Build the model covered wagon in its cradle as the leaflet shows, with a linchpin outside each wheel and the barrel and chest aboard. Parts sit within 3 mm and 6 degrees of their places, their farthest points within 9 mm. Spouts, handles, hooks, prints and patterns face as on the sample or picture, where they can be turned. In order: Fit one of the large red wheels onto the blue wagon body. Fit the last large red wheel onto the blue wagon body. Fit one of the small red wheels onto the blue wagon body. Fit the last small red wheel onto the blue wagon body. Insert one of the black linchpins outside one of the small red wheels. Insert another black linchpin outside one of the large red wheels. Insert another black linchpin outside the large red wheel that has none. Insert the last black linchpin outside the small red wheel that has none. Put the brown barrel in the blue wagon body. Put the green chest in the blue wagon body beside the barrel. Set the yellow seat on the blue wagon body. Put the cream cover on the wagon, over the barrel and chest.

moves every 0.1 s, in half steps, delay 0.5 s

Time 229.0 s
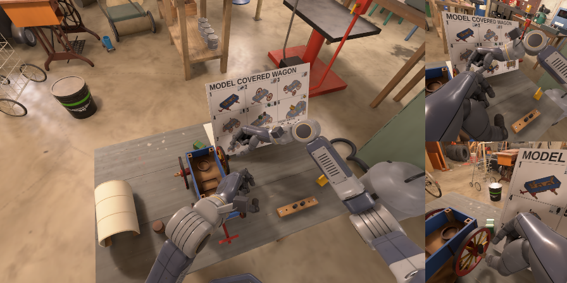C554 R523650352446579470445493583010t516529624i516565625m506543570r490541561l478540555e608638285 L531631305577564505506500400020t516478607i517429608m506457574r490460566l478461560e460657234

R476478484489510506500t500503500i500496500
R472484483487512507500t500503500i500496500
R479500487489512508500t500503500i500496500
R489514492492508506500t500503500i501496500
R494514494t500503500i501496500
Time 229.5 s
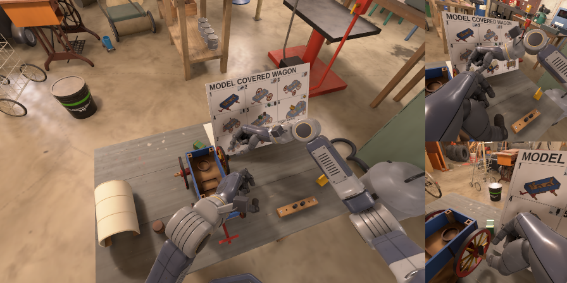C554 R522648351444577470446494584007t515532624i515563625m506544574r490540566l479539560e607638285 L531631305577564505506500400020t516478607i517429608m506457574r490460566l478461560e460657234

R499506496499502501500t500504500i501496500
Rt500504500i500496500
Rt500504500i500496500
Rt500504500
R501504499t500502499i500496499e506494503
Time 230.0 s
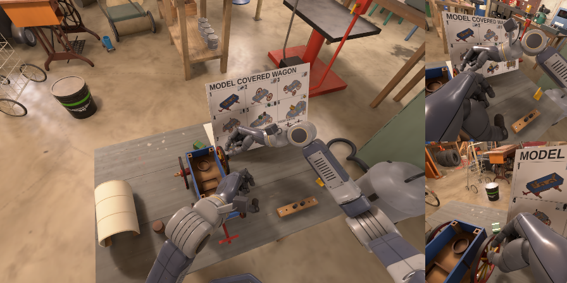C554 R516648348437571468454500589000t515536624i516557625m506544574r490540566l479539560e606640284 L531631305577564505506500400020t516478607i517429608m506457574r490460566l478461560e460657234

R501508499t501511496i502487495m500500498r500500498l500500498e504496501
R501508499501500499500t500505498i501493498m500500497r500500497l501500497
R500510497m500500497r500500497
R500510497m500500497r500500497l501501498
R500510497i501496499m500500497l500501498
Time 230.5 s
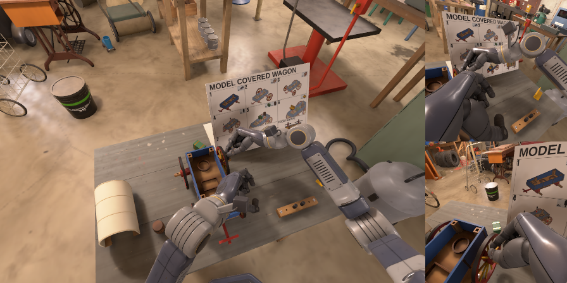C554 R516648348437570468455500589000t515540625i516553626m506544574r490540566l479539560e606640283 L531631305577564505506500400020t516478607i517429608m506457574r490460566l478461560e460657234

R500510497t501505499r500501498
R499512499t501504499
R499512499
R500512500t500511496i502489496
R500510500t501521491i504480491m500500499r500501499l500500499
